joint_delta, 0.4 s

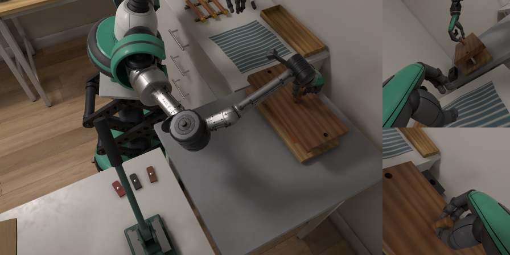R joints 104 71 -68 90 101 -76 -17, 573 -343 1016, 2 0 -100, 80 60 2, 12, tips 19 36 124, 23 65 124, 3 62 122, -10 40 66, -21 39 60. L joints 109 81 -84 127 126 -36 -30, 463 115 1022, 22 -45 -87, -38 78 -50, 34, tips 15 -22 124, 23 -71 125, 6 -72 125, -10 -40 66, -22 -39 59. Torso joints 164. Base. Camera 137 -954 1784, 8 56 -82, 99 -13 0

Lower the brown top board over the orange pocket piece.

R489507499509499512500488t500524489i498487496m501490495r500500500l501500499 L500502500501501500499501t500500500i500499500m500500500r500500500l501500499 B500500500
